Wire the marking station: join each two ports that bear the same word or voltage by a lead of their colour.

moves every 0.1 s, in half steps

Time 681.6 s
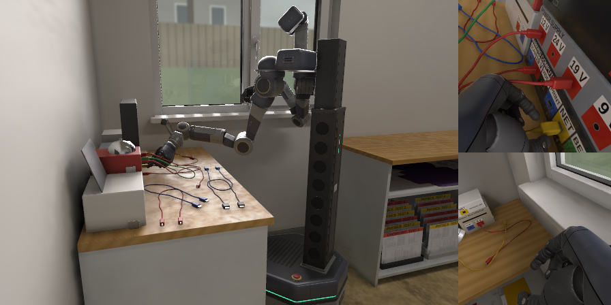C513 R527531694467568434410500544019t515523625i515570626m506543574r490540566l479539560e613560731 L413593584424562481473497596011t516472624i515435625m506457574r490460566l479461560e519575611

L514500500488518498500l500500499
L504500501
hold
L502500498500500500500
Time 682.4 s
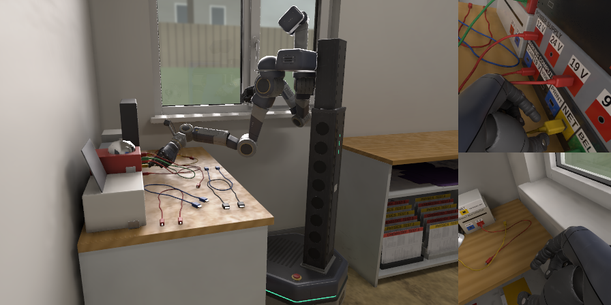C513 R527531694467568434410500544019t515523625i515570626m506543574r490540566l479539560e613560731 L414593584423561482476500597006t515468624i515438625m506457574r490460566l479461560e523577609

L498500502t499496500i500504500
L500500500500498500500t500496500i501504500
Lt500496500i500504500
Lt500496500i500504500
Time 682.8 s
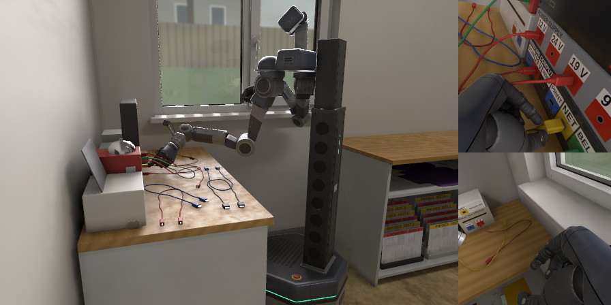C513 R526532694467568434410500544019t515523625i515570626m506543574r490540566l479539560e613560731 L414594584424561480475500597000t515464624i516442625m506456574r490460566l479461560e522576610

Lt500496500i500504500
L500498500500498500500t500499500i501505500
L498494500502494500500t500501500
L494490501506488501500t501489496i502511496m500500499r500500499l500500499
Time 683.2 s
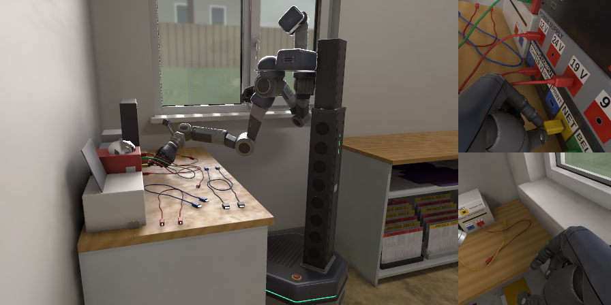C513 R527531694467568434410500544019t515523625i515570626m506543574r490540566l479539560e613560731 L414593584424562478472499596000t515464625i516445626m506456574r490460566l479461560e521576611

L490490503506488501500t502478492i503520491m500500497r500500497l500500497
L489490505506492503500t504471487i505526486l501500497
L488494502507496505500t504473488m500500497r500500497
L484496500509500505500m500500497r500500497l501499498
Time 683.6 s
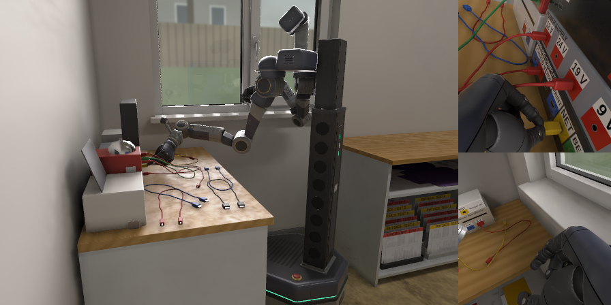C513 R527531695467567434410500544019t515523625i515570626m506543574r490540566l479539560e613560731 L413592585425562476465494593000t514458623i517446626m506456570r490460562l479461557e517574613

L484498502508498503500m500500497l501500498
L481494504504494503500m500500497r500500497l500500498
L481496504504498503500m500500497r500499497l500500498
L480498501503502505500
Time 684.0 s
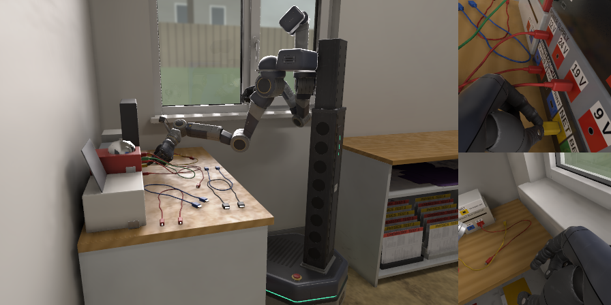C513 R527531695467567434410500544019t515523625i515570626m506543574r490540566l479539560e613560731 L413592585426563475461491592000t513457623i516445626m506456567r490460559l479460554e515572614

L482498500503504505500m500500497r500499498l500499498
hold
hold
L492498499502502502500t505478490i505527487m500500498r500499499l500499499
